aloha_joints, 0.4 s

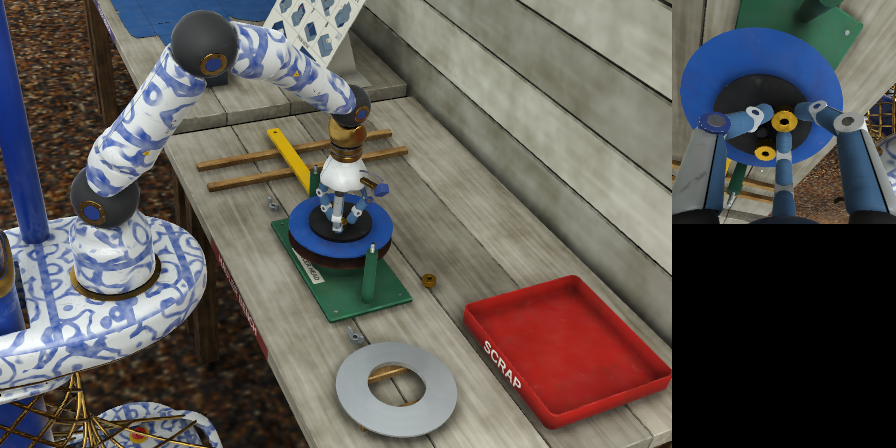R joints 34 27 37 108 -20 52 -162, 490 -27 138, 0 0 -100, -100 9 0, 27, tips 0 -21 146, 19 10 147, -19 11 146. Torso joints 495. Base. Camera -60 -1129 1063, 35 71 -61, 91 -40 6
[0.590, 0.468, 0.653, 1.890, -0.351, 0.900, -2.823, 0.19, 0.000, -0.021, 0.146, 0.019, 0.010, 0.147, -0.019, 0.011, 0.146, 0.495, 0.000, 0.000, 0.000]

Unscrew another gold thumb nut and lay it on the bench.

[0.424, 0.420, 0.443, 1.883, -0.220, 0.891, -1.980, 0.22, 0.000, -0.024, 0.146, 0.021, 0.011, 0.146, -0.021, 0.012, 0.146, 0.495, 0.000, 0.000, 0.000]
